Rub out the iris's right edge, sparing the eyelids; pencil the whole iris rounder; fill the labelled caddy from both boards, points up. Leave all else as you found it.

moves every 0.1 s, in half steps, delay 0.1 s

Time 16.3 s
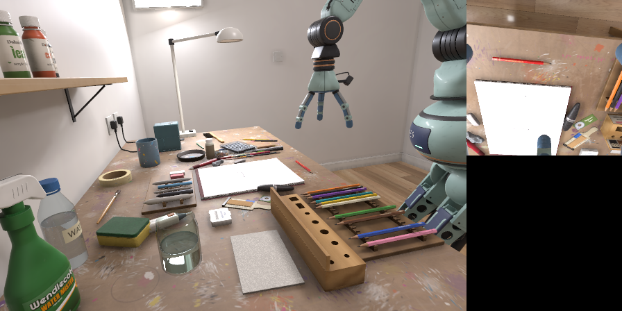C518 R565541449500600500478500402142t500418647i571541647m429541647e623415463

hold
R502506499
R504522498e503522501
R504538498e505542502
R504548500e504554503
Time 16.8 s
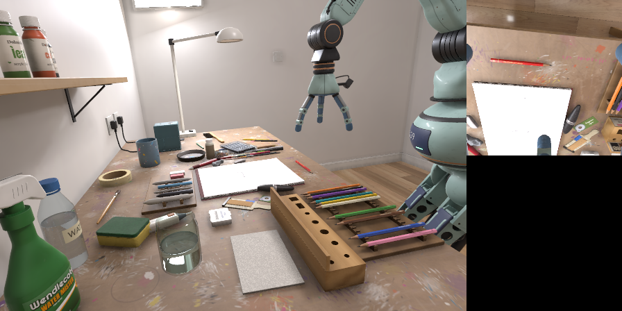C518 R566545449500600500478500402142t500418647i571541647m429541647e623417463

R500544500500500500500e501548502
R496542502e501546502
R496538500e504542503
R498534501e505540502
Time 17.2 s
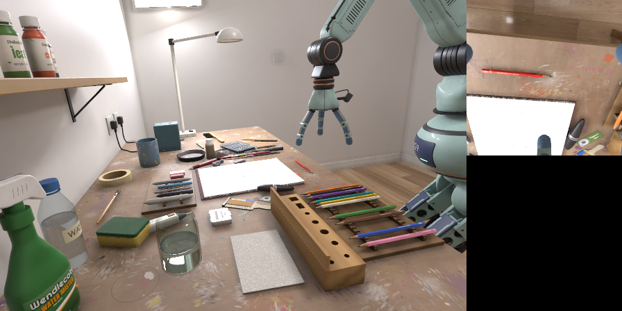C518 R566555449501600500478500402142t500418647i571541647m429541647e623428463

R500538500e503542501
R498538501e504540503
R497524499e508532502
R498510501501500502500
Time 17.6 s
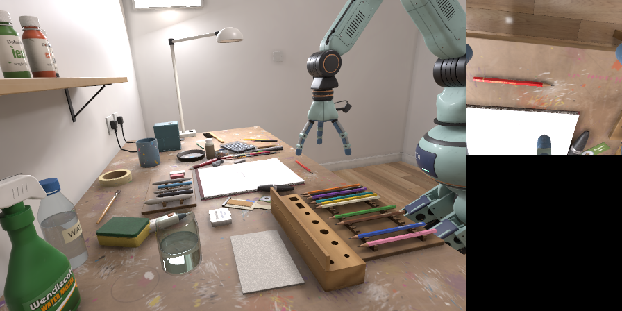C518 R566563449501600500478500402142t500418647i571541647m429541647e624437463

hold
hold
hold
hold
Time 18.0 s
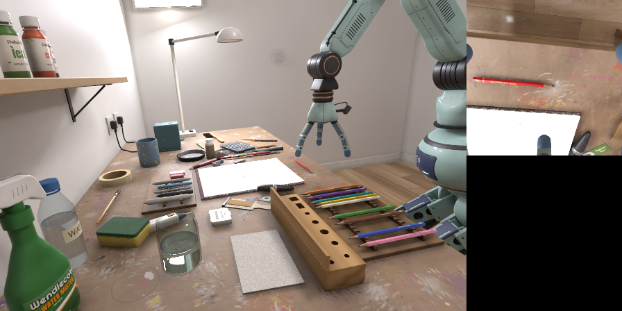C518 R565563450500600501478501402142t500418647i571541647m429541647e625439464

hold
B506498505
B517494514
B528489523
B538486530
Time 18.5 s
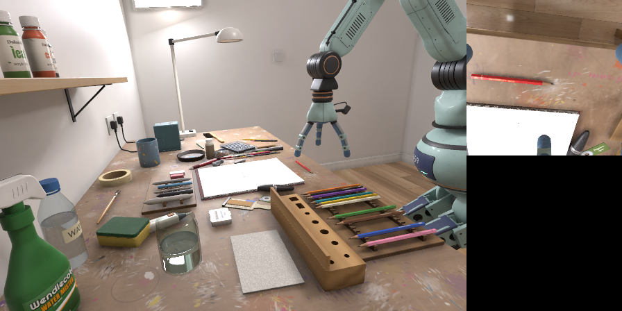C518 R564563449500600501480501402142t500418647i571541647m429541647e622439464

B546483537
B553481543
B558480547
B559480548
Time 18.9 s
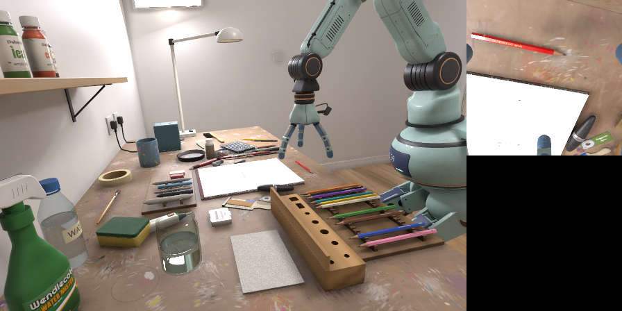C518 R549563448500600501491501400142t500418647i571541647m429541647e605439470

B560479549
B560479549
B556481545
B551482542
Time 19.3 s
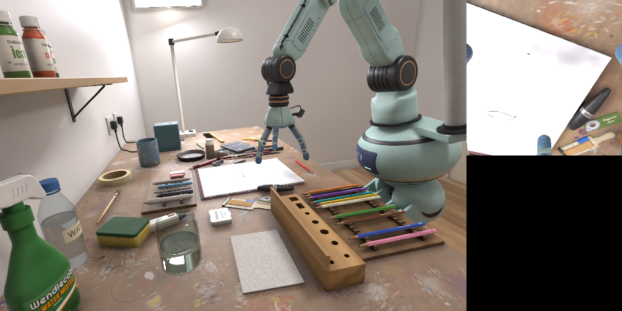C518 R529563444500600501506501400142t500418647i571541647m429541647e582439474

R501500497 B542485535
B535487529
B524491520
B514495512
